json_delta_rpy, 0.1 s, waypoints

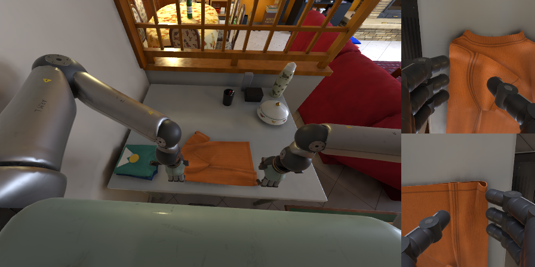R 324 -268 119, 10 0 -100, -100 1 -10, 40, tips 0 -30 145, 23 28 147, 0 28 147, -23 28 146. L 326 113 114, 11 0 -99, 99 0 11, 43, tips 0 31 145, 23 -29 146, 0 -29 147, -23 -29 146. Base. Head 3 56. Camera 125 2 722, 56 3 -83, 5 -100 0

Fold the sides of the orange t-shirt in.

{"right": {"position": {"x": 16.9, "y": 1.0, "z": -0.9}, "grip": 0.26, "thumb": {"thumb_x": 0.0, "thumb_y": 2.0, "thumb_z": 0.0}, "index": {"index_x": 0.0, "index_y": -1.0, "index_z": 0.0}, "middle": {"middle_x": 0.0, "middle_y": -2.0, "middle_z": 0.0}, "ring": {"ring_x": 0.0, "ring_y": -2.0, "ring_z": 0.0}}, "left": {"position": {"x": 21.2, "y": -4.7, "z": -0.6}, "rotation": {"roll": 0.0, "pitch": -0.4, "yaw": 0.2}, "thumb": {"thumb_x": 0.0, "thumb_y": -0.7, "thumb_z": 0.0}, "index": {"index_x": 0.0, "index_y": 0.6, "index_z": 0.0}, "middle": {"middle_x": 0.0, "middle_y": 0.6, "middle_z": 0.0}, "ring": {"ring_x": 0.0, "ring_y": -0.1, "ring_z": -0.1}}, "base": {"forward": -0.6, "left": 0.6, "turn_left": 0.0}, "head": {"pan": -0.2, "tilt": 0.0}}
